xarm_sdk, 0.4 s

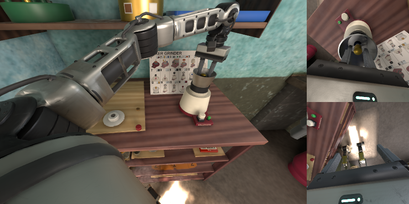R 377 -145 257, 0 0 -100, 0 -100 0, 110. L 585 172 218, 0 -1 -100, 6 100 -1, 34. Head 42 42. Camera 103 56 435, 56 50 -66, 66 -75 0
right.set_servo_cartesian([376.8, -145.3, 257.0, -179.9, 0.0, -0.1])
right.set_gripper_position(850)
left.set_servo_cartesian([585.4, 171.9, 217.7, -179.7, 0.0, 176.6])
left.set_gripper_position(259)
head.move(41.5, 41.5)

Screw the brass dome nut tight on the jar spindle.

right.set_servo_cartesian([376.7, -145.3, 256.9, -179.9, 0.0, -0.2])
left.set_servo_cartesian([585.2, 171.6, 218.9, -179.7, 0.0, 225.3])
head.move(41.4, 41.6)
